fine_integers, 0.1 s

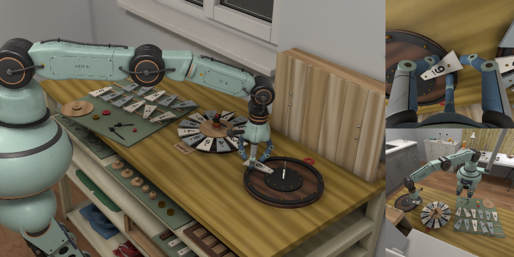R 563 -407 36, -3 4 -100, 75 66 1, 46, tips 0 -31 146, 27 15 146, -28 16 146. Base. Camera -423 -1383 974, 52 68 -51, 80 -61 0
56347,-40736,3615,-12717,-28289,-384,4646,0,-3117,14598,2663,1545,14620,-2757,1573,14599,0,0,0

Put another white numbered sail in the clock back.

56323,-40597,6115,-12718,-28293,-383,4755,0,-3217,14598,2763,1645,14620,-2710,1533,14586,-20,-4,0
